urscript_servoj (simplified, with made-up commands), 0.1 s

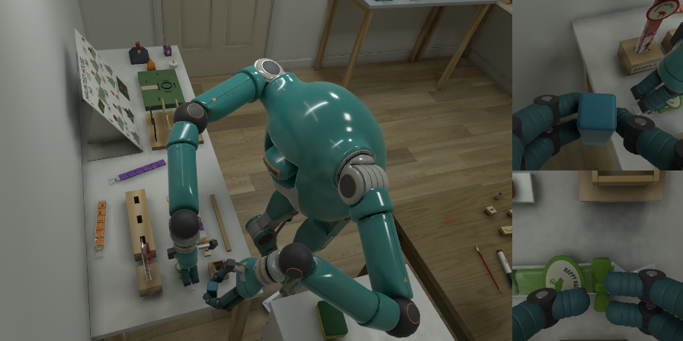R joints 122 12 -96 58 -73 74 169, 515 129 28, 0 0 -100, 18 98 -1, 10, tips 0 -14 129, 12 13 131, -12 13 130. L joints 37 71 8 127 -104 75 -77, 509 271 172, 59 -38 -71, -54 -84 0, 17, tips 0 17 145, 12 -18 146, -12 -17 146. Torso joints 408. Base. Camera 714 620 1040, -42 -53 -74, -85 51 11
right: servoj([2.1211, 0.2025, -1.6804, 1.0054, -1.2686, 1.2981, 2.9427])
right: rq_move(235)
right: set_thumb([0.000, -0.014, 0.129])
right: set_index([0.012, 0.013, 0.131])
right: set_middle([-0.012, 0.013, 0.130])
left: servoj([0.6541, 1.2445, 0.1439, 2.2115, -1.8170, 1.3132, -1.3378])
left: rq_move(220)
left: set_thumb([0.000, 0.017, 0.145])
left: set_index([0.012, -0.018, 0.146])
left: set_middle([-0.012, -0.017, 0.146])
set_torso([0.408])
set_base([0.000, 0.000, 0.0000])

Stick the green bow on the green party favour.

right: servoj([2.1197, 0.2154, -1.6829, 1.0257, -1.2713, 1.2926, 2.9498])
right: rq_move(249)
right: set_thumb([0.000, -0.011, 0.129])
right: set_index([0.012, 0.008, 0.131])
right: set_middle([-0.012, 0.008, 0.130])
left: rq_move(249)
left: set_thumb([0.000, -0.010, 0.131])
left: set_index([0.012, 0.006, 0.136])
left: set_middle([-0.012, 0.007, 0.134])
